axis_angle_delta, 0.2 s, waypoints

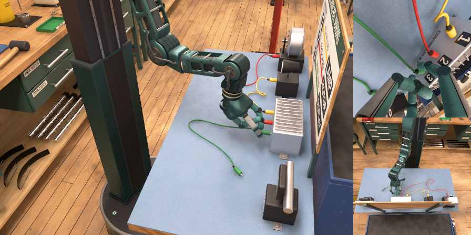R 522 -4 53, 56 16 -81, 78 24 58, 32, tips 0 29 106, 19 11 152, -19 11 152. Base. Camera 772 -784 779, -45 63 -64, 84 54 -6

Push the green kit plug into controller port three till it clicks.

position: 0.0 0.0 0.0; rotation: 0.86 -0.51 -0.01 0.5; gripper: 0.3; thumb: 0.0 0.0 0.0; index: -2.0 -1.1 -1.0; middle: 1.9 -1.1 -1.0
base: 0.0 0.0 0.1
